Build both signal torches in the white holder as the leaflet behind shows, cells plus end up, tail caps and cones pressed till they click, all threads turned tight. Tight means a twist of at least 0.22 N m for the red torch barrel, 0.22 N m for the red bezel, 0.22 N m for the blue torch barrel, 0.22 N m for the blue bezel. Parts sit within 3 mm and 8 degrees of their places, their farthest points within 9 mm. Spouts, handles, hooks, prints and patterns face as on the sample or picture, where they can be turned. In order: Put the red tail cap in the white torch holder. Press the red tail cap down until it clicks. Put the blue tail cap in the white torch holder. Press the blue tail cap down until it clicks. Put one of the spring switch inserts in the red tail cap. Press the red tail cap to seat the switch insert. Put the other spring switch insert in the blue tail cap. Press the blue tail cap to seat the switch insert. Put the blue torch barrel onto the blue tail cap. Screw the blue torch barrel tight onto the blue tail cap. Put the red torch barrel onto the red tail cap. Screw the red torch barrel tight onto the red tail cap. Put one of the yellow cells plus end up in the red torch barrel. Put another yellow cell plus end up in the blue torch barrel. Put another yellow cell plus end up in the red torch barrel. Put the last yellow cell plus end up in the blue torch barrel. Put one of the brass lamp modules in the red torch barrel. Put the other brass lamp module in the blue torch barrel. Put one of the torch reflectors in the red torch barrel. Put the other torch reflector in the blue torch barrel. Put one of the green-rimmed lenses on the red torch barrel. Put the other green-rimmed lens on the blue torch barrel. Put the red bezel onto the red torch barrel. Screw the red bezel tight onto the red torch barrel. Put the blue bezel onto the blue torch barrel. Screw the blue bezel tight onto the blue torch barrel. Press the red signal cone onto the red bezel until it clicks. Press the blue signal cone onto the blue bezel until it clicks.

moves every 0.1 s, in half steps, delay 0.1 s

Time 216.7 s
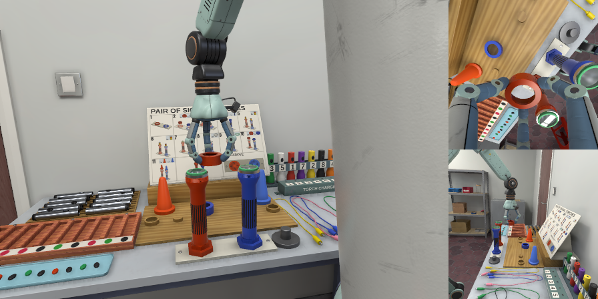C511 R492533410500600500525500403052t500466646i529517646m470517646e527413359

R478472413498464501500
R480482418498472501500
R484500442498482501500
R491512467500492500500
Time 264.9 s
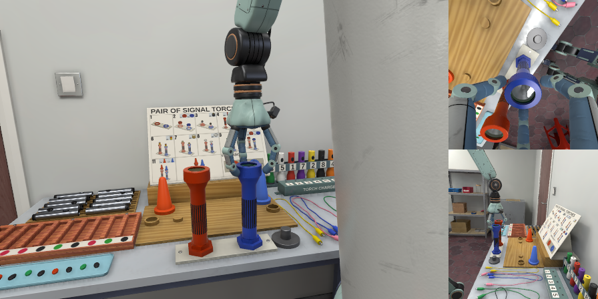C511 R515537395500600500521500402059t500463647i533519646m468519646e537404350

Rt500505500i496498500m503498500
Rt500499500i499500500m503498500
Rt500503499i497498499
Rt500509497i490494497m509494497
Rt500516495i483490494m516491494
Rt500517495i480488493m519489493
R500500500500504500500
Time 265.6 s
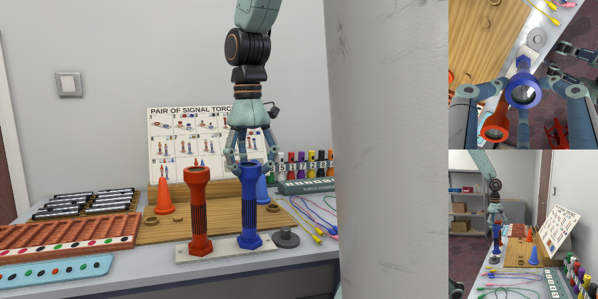C511 R515537395500600500521500402052t500466646i530518646m471517646e537404350

R500500500500524500500
R500500500500550500500m517489493
R500500500500582500500
R500500500500604500500
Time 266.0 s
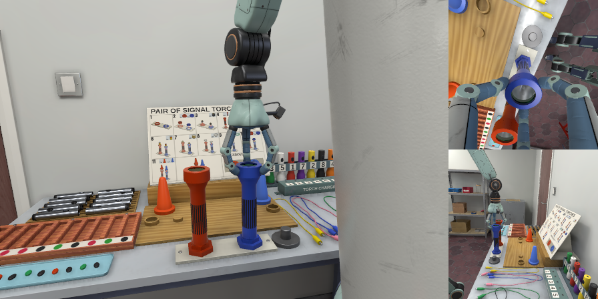C511 R515537395500600500494500400051t500466646i530517646m472517646e537404350

R500500500500616500500
R500500500500618500500
R500500500500616500500
R500500500500618500500
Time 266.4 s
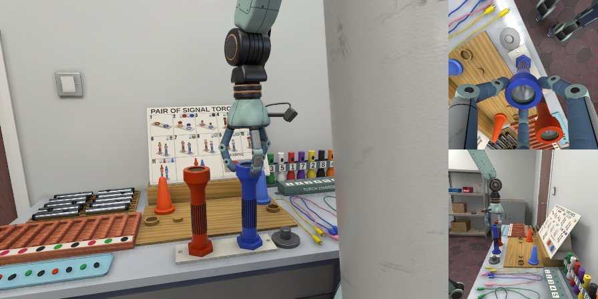C511 R515537395500600500420500440051t500466646i530517646m472517646e537404350

R500500500500616500500
R499500498500618500500
R499500498500616500500
R500500500500614500500
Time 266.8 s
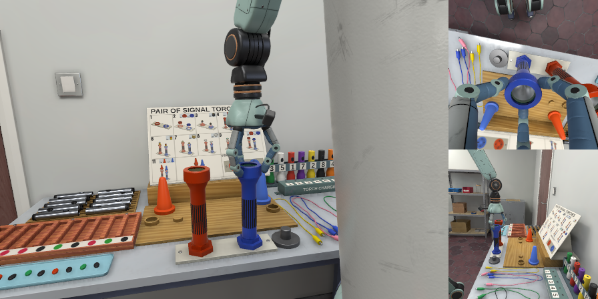C511 R515537395501600500403501525051t500466646i529517646m471517646e537404350

R500500500500614500500
R499500498500616500500
R499500498500618500500i482488493
R500500500500618500500
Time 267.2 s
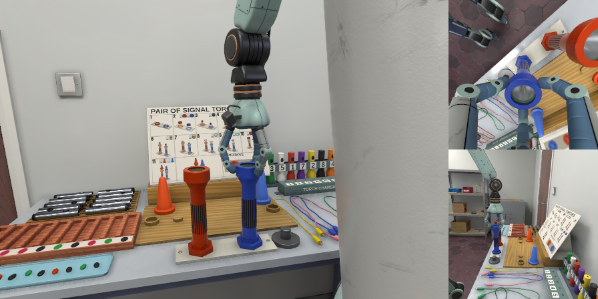C511 R515537395501600499457501590051t500466646i529517646m471517646e537404350

R500500500500618500500
R499500498500616500500
R500500500500618500500
R500500500502620499500
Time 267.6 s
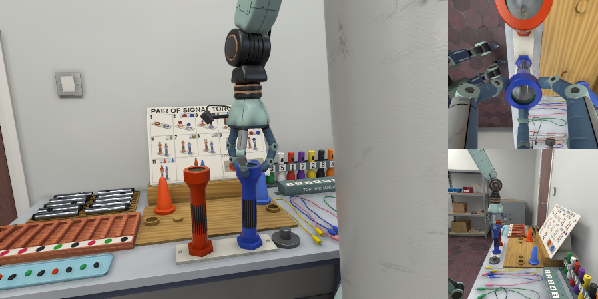C511 R515538395500600499543501590051t500466646i529517646m471517646e537404350

R500500500502616499500
R500500500500618500500
R500500500500618500500
R500500500500616500500
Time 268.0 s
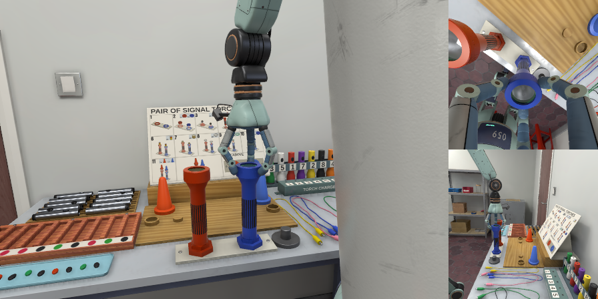C511 R515538395500600499597500524051t500466646i530517646m471517646e537404350

R500500500500618500500
R500500500500612500500
R500500500500592500500
R500500500500566500500
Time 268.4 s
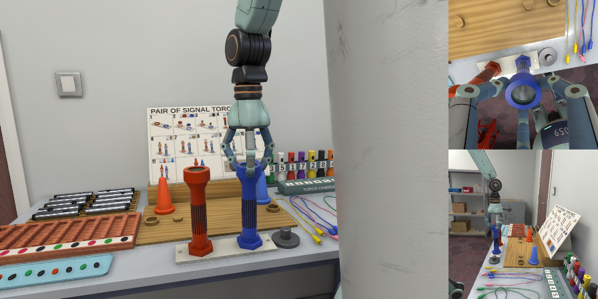C511 R515538395500600500582500443051t500466646i530517646m471517646e537404350

R500500500499536498500
hold
R500500500500502500500
hold
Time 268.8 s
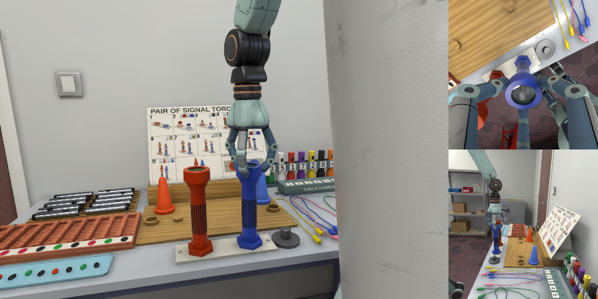C511 R515538395501600499567499426051t500466646i530517646m471517646e537404350

Rt500512496i487490495m513492495
R500500500500498500500t500504499i495497499m505497499
Rt500499500i501501500m499501500
R500500500500494500500t500497500i503502500m497502500
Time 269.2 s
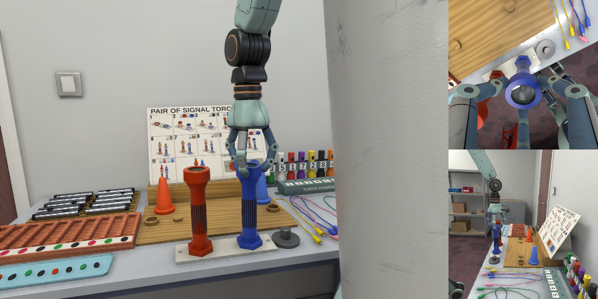C511 R515538395501600500567499426053t500465646i530518646m471517646e537404350

R500500500500486500500t500495500i504502500m496503500
R500500500500464500500m497502500
R500500500500438500500
R500500500500412500500m498501500
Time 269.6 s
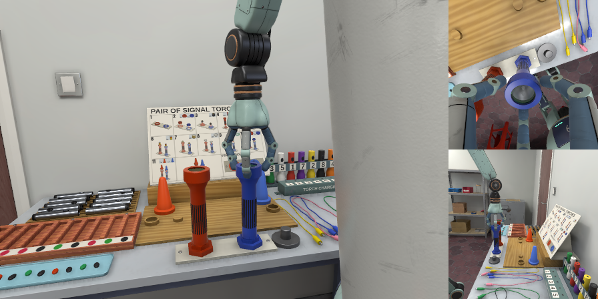C511 R515538395501600500581499441062t500461646i534520646m467519646e537404350

R500500500500396500500i501501500
R500500500500386500500
R500500500500382500500
R500500500500384500500
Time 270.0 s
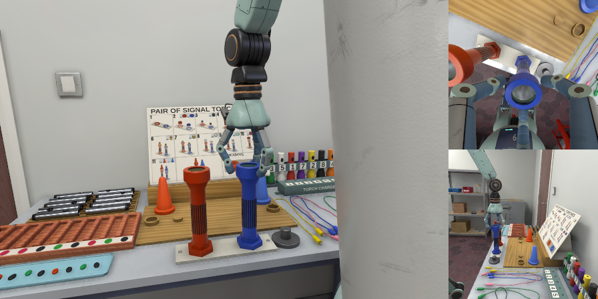C511 R515538395501600500599499517064t500460646i534520646m466520646e537404350

R500500500498384501500t500499500
R500500500498386501500
R500500500500386500500
R500500500500384500500
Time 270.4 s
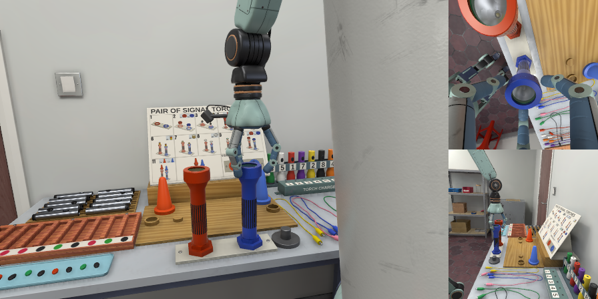C511 R515538395500600499551500586064t500460646i535520646m466520646e537404350

R500500500500386500500
R500500500500406500500
R500500500500432500500
R500500500500466500500
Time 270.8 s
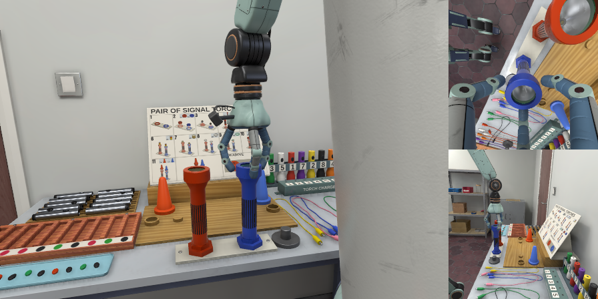C511 R515538395501600500477500597064t500459646i535520646m466520646e537404350

R500500500500490500500
hold
hold
Rt500505500i496497500m503498500
hold
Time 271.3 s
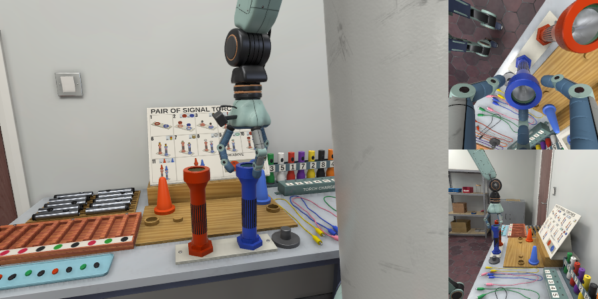C511 R515538395500600500468500595064t500459646i534520646m466520646e537404350

Rt500505500
Rt500505500i496498500m503498500
Rt500505500i496498500m503498500
Rt500499500i501500500m500500501
Rt500505498i493496498m506496498
Rt500511496i486491495m514492495
Rt500517494i480488492m520489492
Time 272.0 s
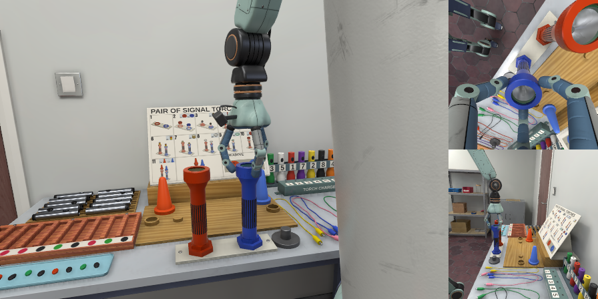C511 R515538395500600500468500595054t500465646i530518646m469518646e537404350

Rt500515495m518489493
R500500500500512500500
R500500500500534500500
R500500500500562500500
R500500500500590500500
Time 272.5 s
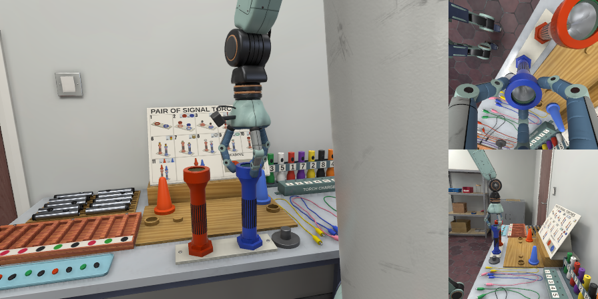C511 R515538395500600500479500598052t500466646i529517646m471517646e537404350

R500500500500606500500
R500500500500610500500
R500500500500614500500
R500500500500614500500
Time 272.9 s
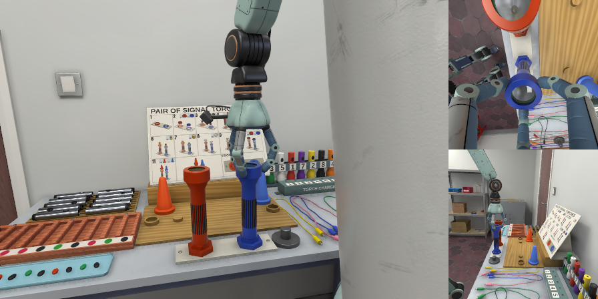C511 R515538395500600499551500586052t500466646i530516646m471518646e537404350

R500500500500600500500i479493493m515486494
R500498500500576500500i477497493m512483494
R500498500500550500500i476502494m510478494
Rt500515496i476506494m507473494
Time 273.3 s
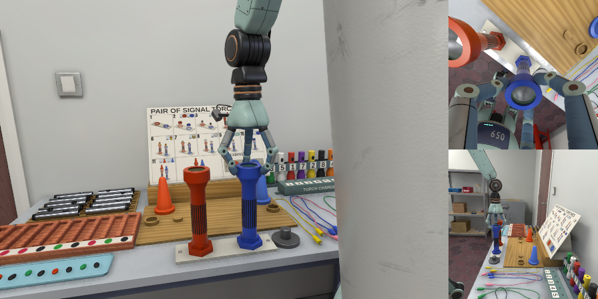C511 R514538395500600499595500531051t500467646i532507645m477526645e537404350

Ri477509494m506470493
hold
Ri478511495
Rt500508498i491500498m507487497
R502500493499506498500t500500499i500499500m501500500
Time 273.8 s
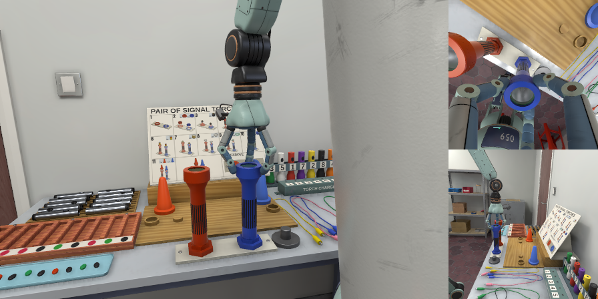C511 R514538395500600500597500523051t500467646i529509645m476527645e537404350

Rt500498500i502500500m498501500
R501500496t500496500i503502500m495501500
Rt500494500i505507500m492501500
R501500498500500500500t500494500i505508500m491496501
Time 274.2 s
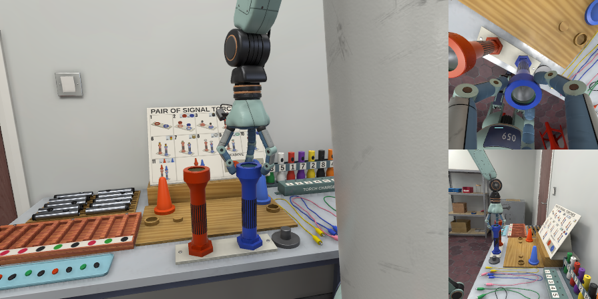C511 R515538395501600499598499521058t500464646i535508646m474528645e537404350

R500500500t500497500i505509500m493494501
Ri500508501m495493501
Ri498505501
Ri497503501
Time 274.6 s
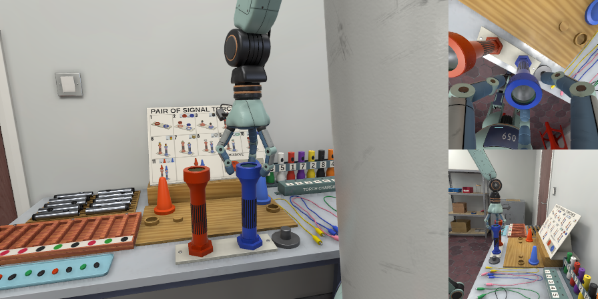C511 R515538395501600499598499521067t500459646i538519646m466522646e537404350

Rm499499500
hold
hold
R500482500
R500462500
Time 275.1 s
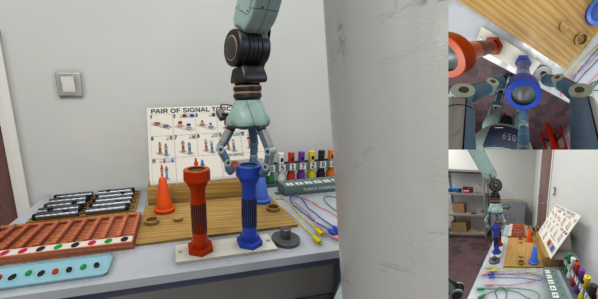C511 R515537395501600499598499521066t500459646i536520647m465521646e537404350

R496454501
R488456509500498500500
R466472528500486500500
R442490545500474500500
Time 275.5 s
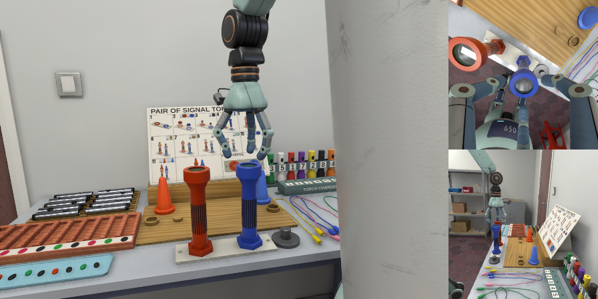C511 R513528396501600500597500523066t500459646i536520647m465521646e540401345

R427504559500460500500
R420514565500450500500
R422520563500446500500
R420524565501442502500
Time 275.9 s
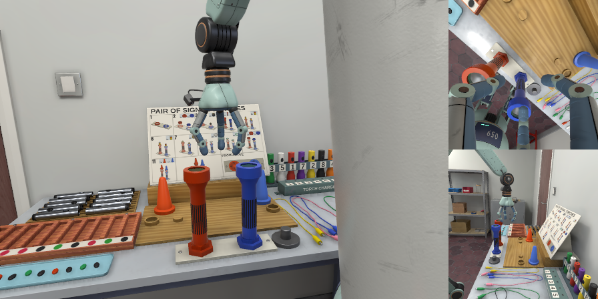C511 R497529409501600499585499552066t500459646i536520647m465521646e532407353

R420528565501438502500
R420530565501436502500
R422532563501438502500
R423534560501440502500
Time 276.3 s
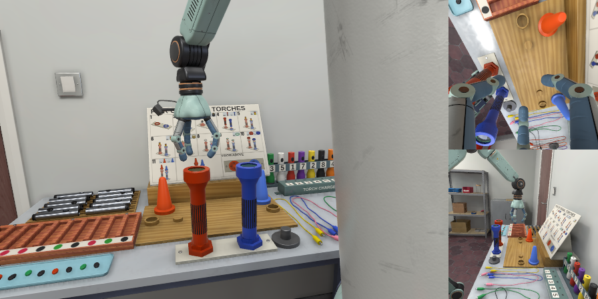C511 R479535424501600499552500585066t500459646i536520647m465521646e521421365

R424536562501442502500
R425538560502446501500
R429542557502452501500
R433542552501462502500
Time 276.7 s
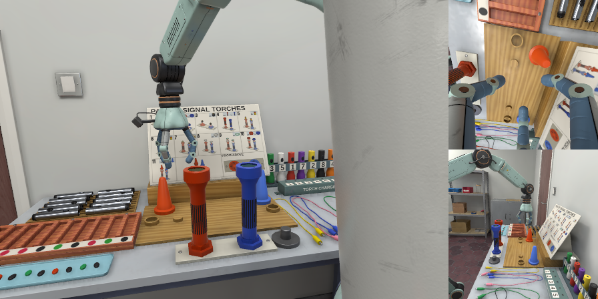C511 R462543437501600499512501599066t500459646i536520647m465521646e510439374

R454536537501478502500
R473528522502490501500
R488516509502496501500
hold
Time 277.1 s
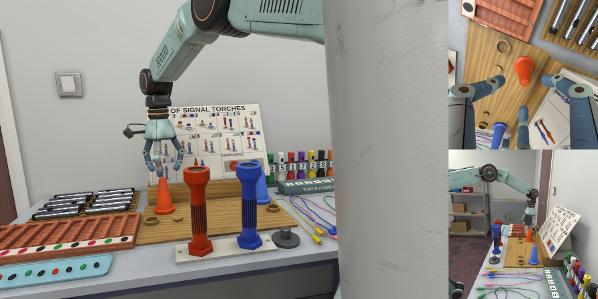C511 R454551444501600499497501600066t500459646i536520647m465521646e504458380

hold
hold
R497508503
R495520504
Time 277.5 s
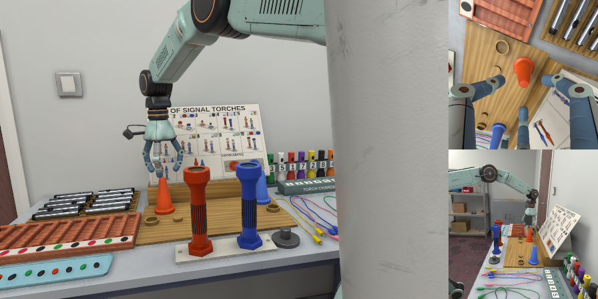C511 R453551444500600500496500600066t500459646i536520647m465521646e504459380

R496536501
R500548500
R500560500
R500568500
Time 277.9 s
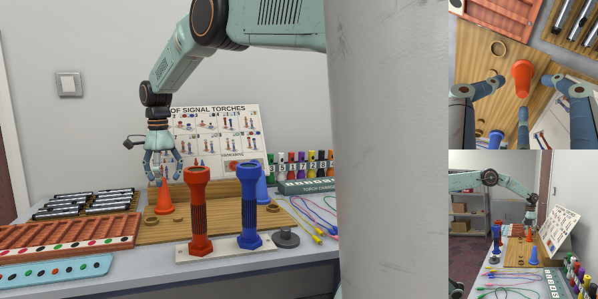C511 R453560444501600499496501600066t500459646i536520647m465521646e502464381

R500566500
R500558500
R500542500
R500528500
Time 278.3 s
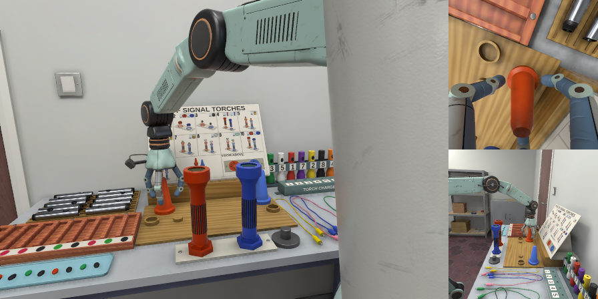C511 R453573444501600499496501600066t500459646i536520647m465521646e501474382

R500512500
hold
R500500500
hold
Rt500504500i495498500m504497500
hold
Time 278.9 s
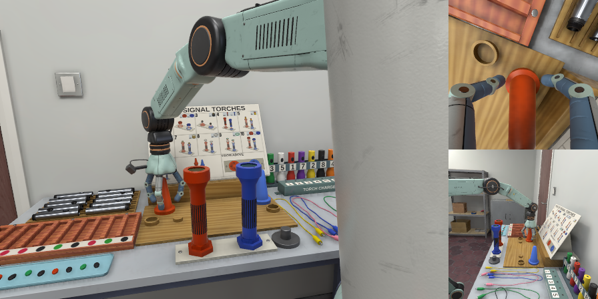C511 R453576444500600500496500600066t500459646i536520647m465521646e501477383

Rt500504500i495498500
Rt500504500i495497500m504498500
Rt500504500i496497500m504498500
Rt500504500i496497500m504498500
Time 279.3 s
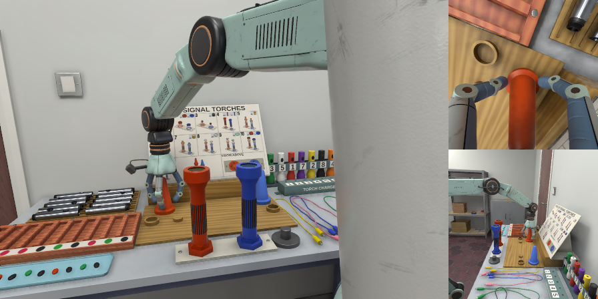C511 R453576444500600500496500600054t500465646i530517647m469518646e501477383

Rt500504500i495497500m504498500
Rt500504500m504498500
Rt500504500i495497500m504498500
Rt500504500i495497500m504498500
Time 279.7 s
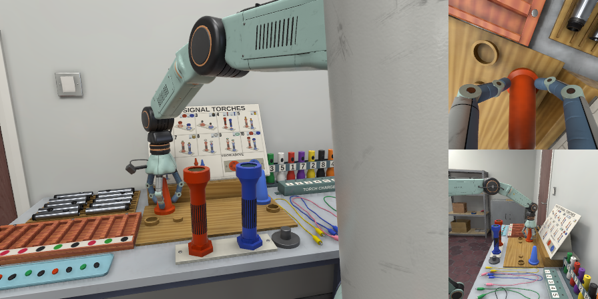C511 R453576444500600500496500600044t500470646i525514647m474515646e501477383

Rt500504500i495497500m504498500
Rt500499500i500500499m504497500
Rt500504499i493496497m506496498
Rt500512496i483490492m515491493
Rt500516494i479488490m518490491
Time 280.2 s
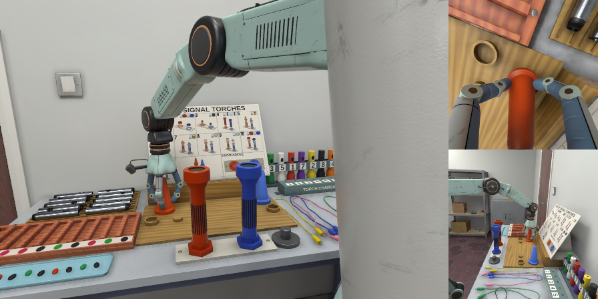C511 R453576444500600500496500600038t500471646i523513646m477513647e501476383

hold
R500498500i482490491
R500484500
R501466498i482489491
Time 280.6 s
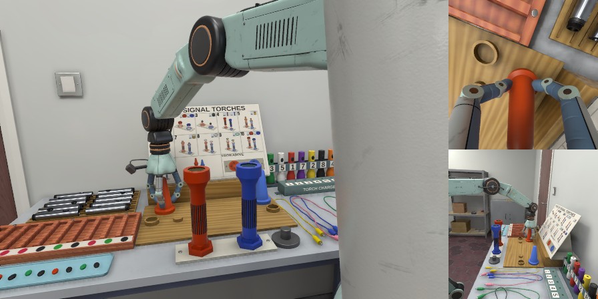C511 R453575444500600500496500600036t500473646i521512646m477513646e501476383

R506440490
R513416480
R522406465
R529406453500500500500t500515494i481488490m519490491
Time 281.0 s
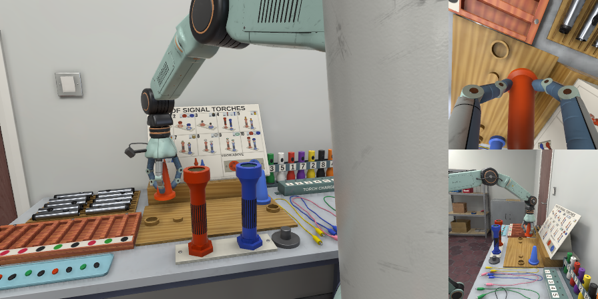C511 R455561441500600500496500600036t500473646i521512646m477513646e503463381

R534412443t500518493i479487488m522488489
R540416435t500520491i476486486m524487486
R545424430t500521491i475485485m525486486
R546432425t500520491
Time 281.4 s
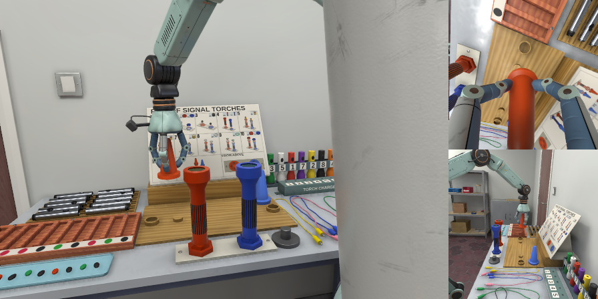C511 R463542428500600501496499600035t500473646i521512646m478513646e509437372

R549438420
R550444418
R551450415
R553458415
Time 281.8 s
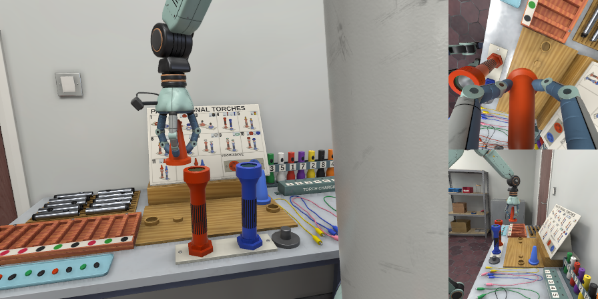C511 R473528410500600501496499600035t500473646i521512646m478513646e519417359

R553468415
R550482418
R535502440
R522516465
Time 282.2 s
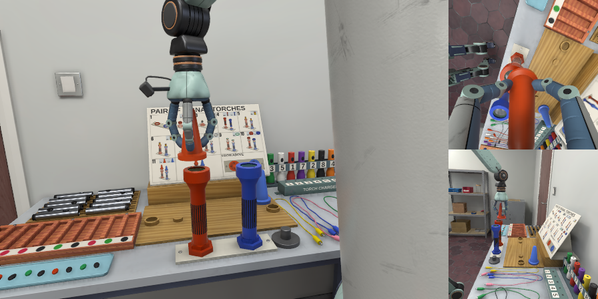C511 R485523392500600501496499600035t500473646i521512646m478513646e529404345

R509514487t500518493i478487488m521487489
R501504498498500499500t500514495i482489491m516490492
R500500500
Rt500514494m517490492
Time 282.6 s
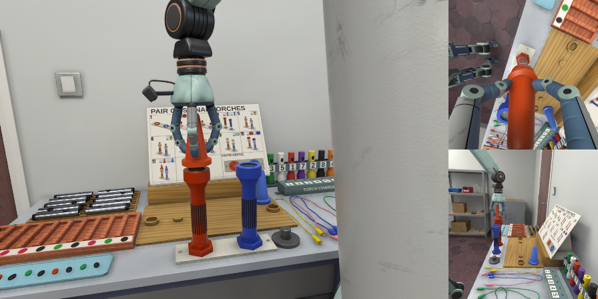C511 R486525390500600500496500600036t500473646i521512646m477513646e530403344

R500502500
R498510501
R498518501
R498522501
R500522500
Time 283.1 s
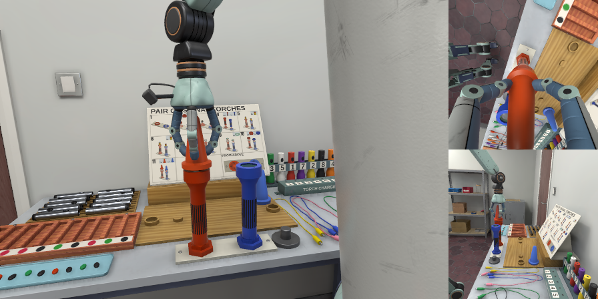C511 R486527389501600499496501600036t500472646i521512646m477513646e529404345

R500522500
R500522500
R500530500t500516494i479488489m520489490
R500536500t500519493i476487487m523487488
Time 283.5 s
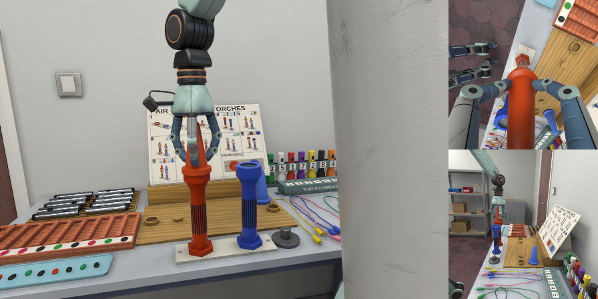C511 R486530390500600500496500600036t500472645i521512646m477513645e528405346

R502534499t500521492i474485486m525486487
R502530499t500520492i474485486
R502518499
R502504499
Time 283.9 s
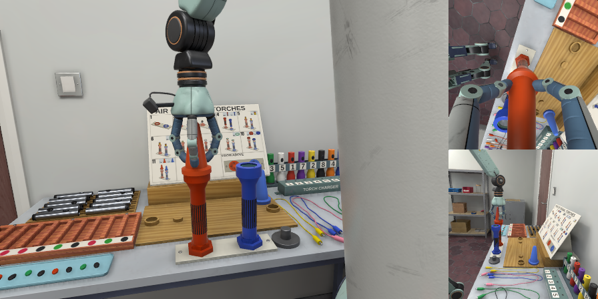C511 R486530390500600500496500600036t500473645i521512645m477513645e528406347

R500498500
R500494500
R500494500
hold
